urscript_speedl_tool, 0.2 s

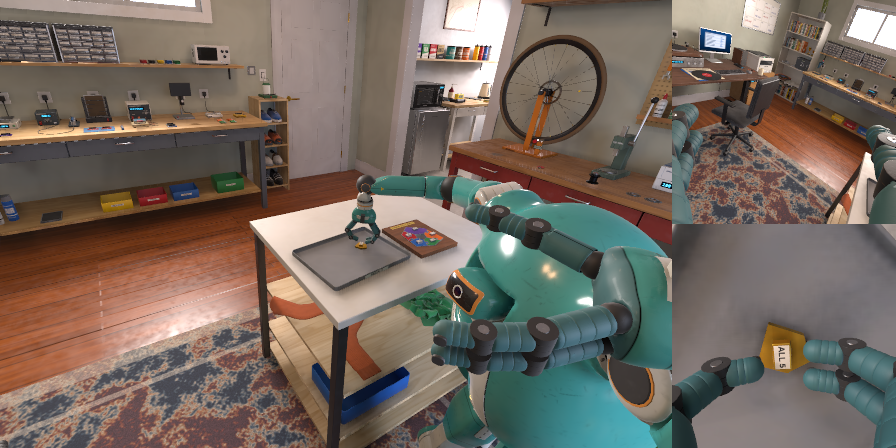R 131 666 1167, 1 100 0, 98 -1 -22, 27, tips 0 -23 129, 12 21 130, -12 21 130. L 116 153 233, -90 7 42, 40 -24 89, 126, tips 0 75 145, 12 -74 147, -12 -74 147. Base. Camera 693, 2 45 89, 100 -5 0

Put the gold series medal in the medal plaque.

speedl(in_tool([-0.002, 0.000, 0.046, 0.00, 0.00, 0.00]), a=5) # right
rq_move(200) # right
set_thumb([0.000, 0.000, 0.000]) # right
set_index([0.000, 0.000, 0.000]) # right
set_middle([0.000, 0.000, 0.000]) # right
speedl(in_tool([0.000, 0.000, 0.000, 0.00, 0.00, 0.00]), a=5) # left
rq_move(0) # left
set_thumb([0.000, 0.000, 0.000]) # left
set_index([0.000, 0.000, 0.000]) # left
set_middle([0.000, 0.000, 0.000]) # left
set_base([0.000, 0.000, 0.00])
